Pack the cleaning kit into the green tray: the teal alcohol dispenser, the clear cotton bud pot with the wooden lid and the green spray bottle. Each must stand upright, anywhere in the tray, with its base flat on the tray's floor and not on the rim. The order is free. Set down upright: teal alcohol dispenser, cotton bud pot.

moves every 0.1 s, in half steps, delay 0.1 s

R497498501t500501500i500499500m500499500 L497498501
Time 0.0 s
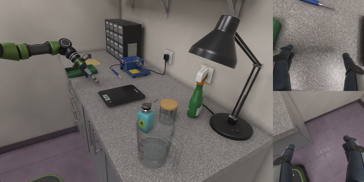C529 R490612285558581502511495401126t500425646i512574647m488574647e403550329 L433612499546586522557490419126t500575645i512426647m488426647e334553445

R499474504501504498500t500509500i500491500m500491500 L491476501500498500500
R501436511499510497500t500512500i500488500m500488500 L484442505500494500500
R504404531499516496500t500511500i500489500m500489500 L455424514502492501500
R510392558497520495500t500502500i500501500m500501500 L421430528502488501500
R515394585498522493500t500508501i500495501m500495501 L388452538501486503500
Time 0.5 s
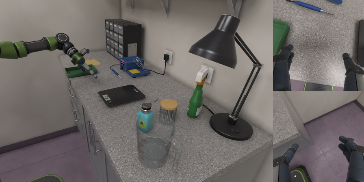C529 R491602288559581498505494400107t500437646i512561647m488561647e400551332 L429603501545586524560491420126t500575645i512426647m488426647e332553443

R521400600498524493500t500503500i500497500m500497500 L373470544501486503500
R525408608499526491500t500503499i500497499m500497499 L369484544503486503500
R526412610499526491500t500500499i500498499m500498499 L369490542503484503500
R525416612499526491500t500507500i500495500m500495500 L369496542503482505500
R525416612499528491500t500518501i500487501m500487501 L369500542503482505500
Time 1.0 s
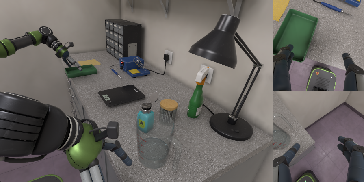C529 R497582309561578485486492401100t500441646i512559647m488559647e390553345 L403598510541586530568493427126t500575645i512426647m488426647e326552432

R525416612499528491500t500499500i500500499m500500499 L369504544503482505500
R526414610499530489500i500503499m500503499 L367510544503482503500
R526414610499530489500 L369514544503482503500
R525416612499530489500 L369520542503484503500
R527418613499530491500 L371524543504484506500
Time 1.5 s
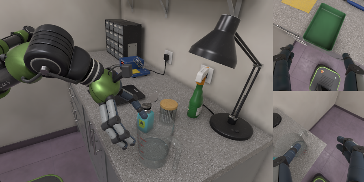C529 R503564332561574470464492407097t500442646i512557646m488557646e384553348 L375599519535587536577495436126t500575645i512426647m488426647e330551425

R528420615499530491500i500501500m500501500 L371528543503484505500
R530426618499530491500 L371530543503484505500
R529430620499530491500 L371532543503486505500
R528436622499530491500 L376532542503488505500
R530440624499530491500 L385528539501490503500
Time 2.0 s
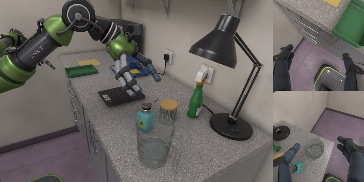C529 R510548357557570456444493417099t500441646i512558646m488558646e394553349 L348605529529586541583499445126t500575645i512426647m488426647e336552431

R529446626499530491500 L412520529501492503500
R530448629499530491500 L449512514
R530452629499528491500
R533454627498528493500
R533456627498526493500
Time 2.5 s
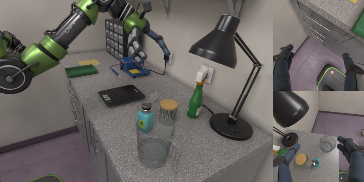C529 R516537384549565443427496432099t500441646i512558646m488558646e413548363 L335608534526587543586500448126t500575645i512426647m488426647e336553439

R533456627498526493500
R532456629498524493500 L498498499
R532454629500522494500
R528456622500518494500
R526458610499514496500
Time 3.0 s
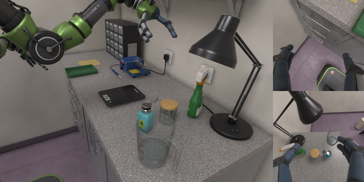C529 R524528411540562433415498447099t500441646i512558646m488558646e429534385 L335608534526587543586500448126t500575645i512426647m488426647e336553438

R519470580499510496500
R511482544
hold
hold
hold
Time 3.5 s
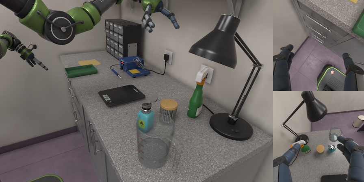C529 R527523425538561430412500452099t500441646i512558646m488558646e435522398 L335608534526587543586500448126t500575645i512426647m488426647e336553439

R499498496
hold
hold
R499498496
hold
hold
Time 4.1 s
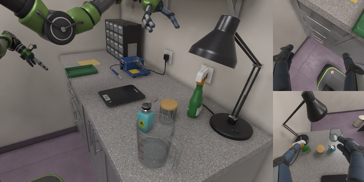C529 R527523425538561431412500452099t500441646i512558646m488558646e435522398 L335608534526587543586500448126t500575645i512426647m488426647e336553439

hold
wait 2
R499502497 L499502497
R499508497e502506501 L499508497e499510502
R499518497e502518501 L499518497e499520502
R499530496e504530501 L499530497e499534502
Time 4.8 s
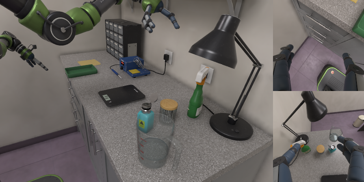C529 R527524425538561431412500452099t500441646i512558646m488558646e435522397 L335609534526587543586500448126t500575645i512426647m488426647e336553439

R499540496e504540501 L499540497e499544502
R499550496e502548501 L501550498e499550502
R499560497e500554500 L501560498e499552502
R499564497e501554498 L499562497e499552502
R499558497e500552500 L499558497e499552502
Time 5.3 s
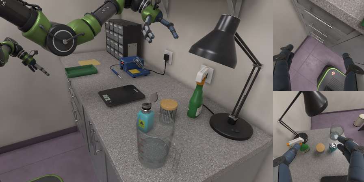C529 R527534425538561431412500452099t500441646i512558646m488558646e435531397 L335620534526587543586500448126t500575645i512426647m488426647e336562439

R499554497e502550501 L499552497e499552502
R499550496e502550501 L499550497e499552502
R499550496e502550501 L499548497e499552502
R499550496e502550501 L499550497e499552502
R497550497e502550501 L499548497e499552502
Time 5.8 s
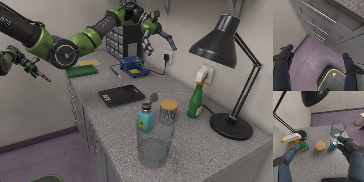C529 R527546425538561431412500452099t500441646i512558646m488558646e435543397 L335631534526587543586500448126t500575645i512426647m488426647e336573439

R497548497e502550501 L499548497e500552500
R497550497e502550501 L499550497e499552502
R499548497e502550501 L499550497e499552502
R499552497e502550501 L499552497e499552502
R499550497e502550501 L501550498e499552502
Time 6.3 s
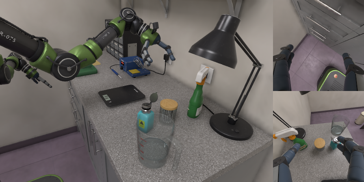C529 R527557425538561431412500452099t500441646i512558646m488558646e435554397 L335642534526587543586500448126t500575645i512426647m488426647e336584439

R499548497e502550501 L501548498e500552500
R499548496e502550501 L501548498e500552500
R499550496e502550501 L499550497e499552502
R499552496e502550501 L499550497e499552502
R499550497e502550501 L499550497e499552502
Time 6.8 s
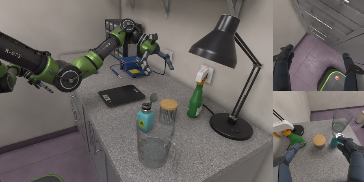C529 R527568424538561431412500452099t500441646i512558646m488558646e435565397 L335653534526587543586500448126t500575645i512426647m488426647e336595439

R499550497e502550501 L499550497e499552502
R499550497e502550501 L499550497e499552502
R499550497e502550501 L499548497e499552502
R499550497e502550501 L499548497e499552502
R499548497e502550501 L501548498e499552502
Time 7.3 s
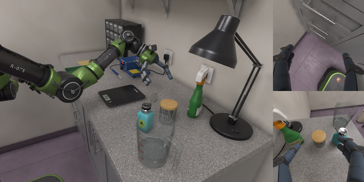C529 R527579424538561431412500452099t500441646i512558646m488558646e435576397 L335664534526587543586500448126t500575645i512426647m488426647e336606439

R499544497e503548503 L501546498e500552500
R499536497e505544504 L501536498e500550500
R499526497e505532504 L499524497e500538500
L499512497
hold
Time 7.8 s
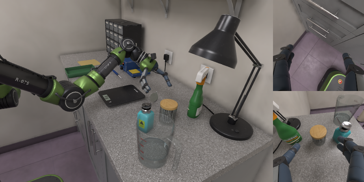C529 R527587425538561430412500452099t500441646i512558646m488558646e435586397 L335673534526587543586500448126t500575645i512426647m488426647e336617438

hold
hold
hold
R512520477 L500500500
R523540457
R534558438502500501500
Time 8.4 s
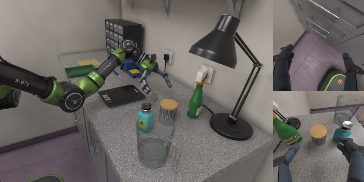C529 R529590422538561430412500452099t500441646i512558646m488558646e435588396 L335673534526587543586500448126t500575645i512426647m488426647e336617439

R535562434t500503500i500495500m500495500
R535560434t500511500i500489500m500489500
R531556439t500506501i500494501m500494501
R526544450t500501499i500497500m500497500
R517532462t500504499i500496500m500496500
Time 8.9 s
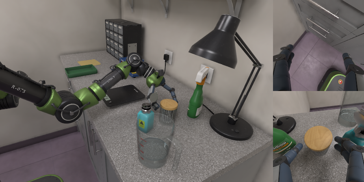C529 R535602410538562431412500452085t500448646i512550647m488550647e435593388 L335673534526587543586500448126t500575645i512426647m488426647e336617439

R510518476t500503500
Rt500505500
Rt500510500i500492500m500492500
Rt500502500i500499500m500499500
Ri500501500m500501500
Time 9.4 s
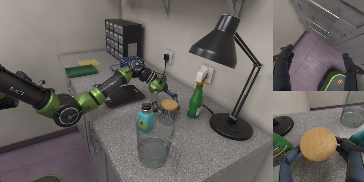C529 R538605406538562431412500452071t500455645i512544646m488544646e435595385 L335673534526587543586500448126t500575645i512426647m488426647e336617439

hold
Rt500498500
hold
hold
R496498499
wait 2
R499500497
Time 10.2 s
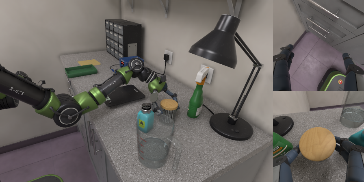C529 R537605406538562431412500452076t500453646i512546646m488546646e435595385 L335673534526587543586500448126t500575645i512426647m488426647e336617439

hold
Rt500505500i500495500m500495500
hold
Ri500495500m500495500
Rt500505500i500495500m500495500
Rt500500499i500495500m500499500
Ri500499500
Rt500510499i500493500m500492500
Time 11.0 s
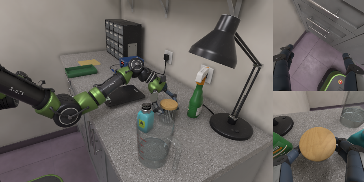C529 R537605406538562431412500452068t500456645i512541647m488542647e435595385 L335673534526587543586500448126t500575645i512426647m488426647e336617439

Rt500521497i500487498m500485498
Rt500528495i500480497m500479497
hold
R498488506t500527494i500478496m500477496
R496472518
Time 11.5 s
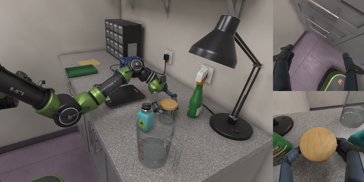C529 R537605406538562431412500452064t500459645i512540647m488542647e435595385 L335673534526587543586500448126t500575645i512426647m488426647e336617439

R485454539500496500500
R471442562500492500500
R449444582500484500500
R432454595500476500500
R415470600499470502500
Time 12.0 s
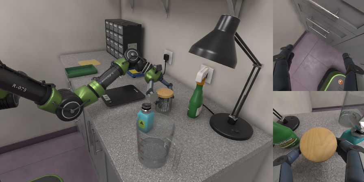C529 R532595418542562433415500447064t500460645i512540647m488542647e435592390 L335673534526587543586500448126t500575645i512426647m488426647e336617439

R406482601499466502500
R403488600500464500500
R403494598500462500500
R404496596500460500500
R404496596500458500500
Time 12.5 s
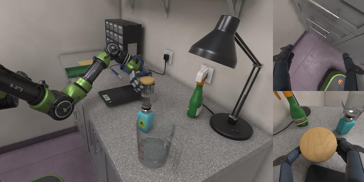C529 R513592440558562446432500427064t500460645i512540647m488542647e424596395 L335673534526587543586500448126t500575645i512426647m488426647e336617439

R402496596500458500500
R401496597502456501500 L499498497
R402496596502456501500
R404496596502454501500
R404496596500454500500
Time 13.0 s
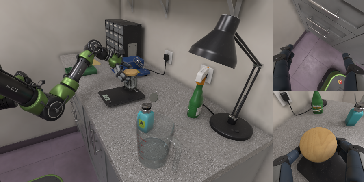C529 R493592462572562467458500409064t500460645i512540647m488542647e413599397 L335673534526587543586500448126t500575645i512426647m488426647e336617439

R404494596500452500500
R404494596500452500500
R405494594499452502500
R407494595502454501500
R406494597502454501500
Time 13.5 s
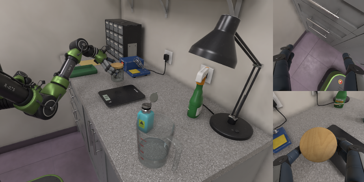C529 R473591484578562493492499400064t500460645i512540647m488542647e405600399 L335673534526587543586500448126t500575645i512426647m488426647e336617438

R406496597502454501500
R404496596500454500500
R407496595500454500500
R407494595500454500500
R407494595501456503500
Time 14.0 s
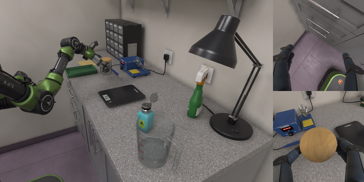C529 R453590506576562520525499403064t500460645i512540647m488542647e399598404 L335673534526587543586500448126t500575645i512426647m488426647e336617438

R407494595501456503500
R406494597502458501500
R406494597502460501500
R406494597500462500500
R408494598500464500500
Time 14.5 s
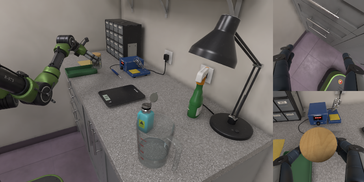C529 R433590528567562542553500415064t500460645i512540647m488542647e395592411 L335673534526587543586500448126t500575645i512426647m488426647e336617438

R411494594500468500500
R418494586502474501500
R436494565502480501500
R462496536
hold
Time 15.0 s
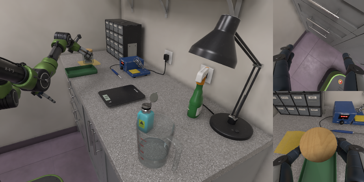C529 R415589547557562554569499428064t500460645i512540647m488542647e391581421 L335673534526587543586500448126t500575645i512426647m488426647e336617438

hold
hold
hold
hold
R497526503499500502500t500526495
R496554507
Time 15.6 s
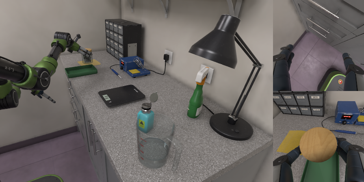C529 R415589548556562555570500429064t500460645i512540647m488542647e391580422 L335673534526587543586500448126t500575645i512426647m488426647e336617438

R496572507
R497566503
R499550497
R499534496
R499518496
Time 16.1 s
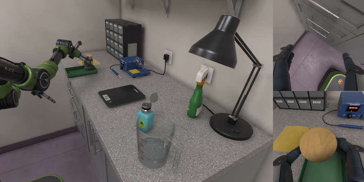C529 R414602550556563555570500429064t500460645i512540647m488542647e391581421 L335673534526587543586500448126t500575645i512426647m488426647e336617438

Rt500519497i500483497m500483497
Rt500507500i500494500m500494500
Rt500499500i500501500m500501500
Rt500498500i500502500m500502500
Rt500497500i500503500m500503500
Rt500497500i500504500m500504500
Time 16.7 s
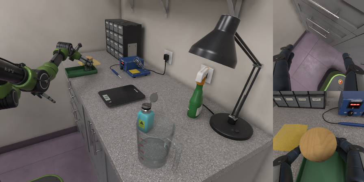C529 R414604550556562555570500429069t500456645i512542647m488544647e391582421 L335673534526587543586500448126t500575645i512426647m488426647e336617438

Rt500491500i500508500m500508500
Rt500493500m500505500
hold
hold
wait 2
R485470482
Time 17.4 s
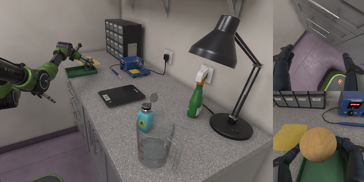C529 R414604550556562555570500429083t500449645i512550647m488550647e391582421 L335673534526587543586500448126t500575645i512426647m488426647e336617438

R474442464500502500500t500503501i500497500m500497500
R476420435499504502500t500505500
R493422409499510502500t500503500
R520438391499518504500t500505500i500497500m500497500
R546456385500524506500t500499500i500499500m500499500
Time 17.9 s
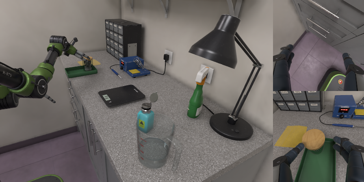C529 R411592539557563553568501427077t500453645i512547647m488547647e389587417 L335673534526587543586500448126t500575645i512426647m488426647e336617438

R563474382500530506500
R573482383500532506500t500498500i500501500m500501500
R577488385498534506500
R577490385497536508500
R577490385497538508500
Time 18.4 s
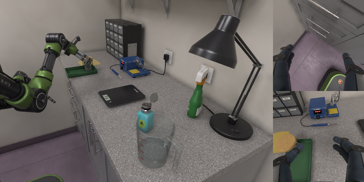C529 R425587514563566541551504414077t500452645i512547647m488547647e391597405 L335673534526587543586500448126t500575645i512426647m488426647e336617438

R577490385497538508500
R579490385497538508500
R579492385499540508500
R580492383499542508500
R580492383499542508500
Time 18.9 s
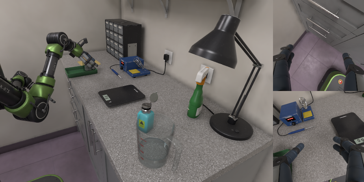C529 R441585490568570522526506404077t500452645i512547647m488547647e396603397 L335673534526587543586500448126t500575645i512426647m488426647e336617438

R579490385497542508500
R579490385497542508500
R579490385497542508500
R579490385499540508500
R579490385499540508500
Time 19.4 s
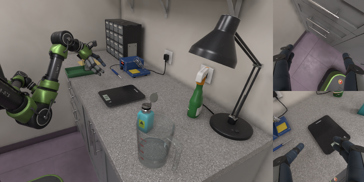C529 R458583465567574502496506400077t500452645i512547647m488547647e401605391 L335673534526587543586500448126t500575645i512426647m488426647e336617439

R579490385499540508500
R579490385497540508500
R579490385497538508500
R578490387497538508500
R578490387500536506500
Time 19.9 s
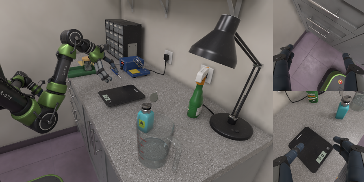C529 R475582441560578483468504405077t500452645i512547647m488547647e408606387 L335673534526587543586500448126t500575645i512426647m488426647e336617439

R579490385500534506500
R577490385498532506500
R577490385498532506500
R577490387498530506500
R572490394498526506500
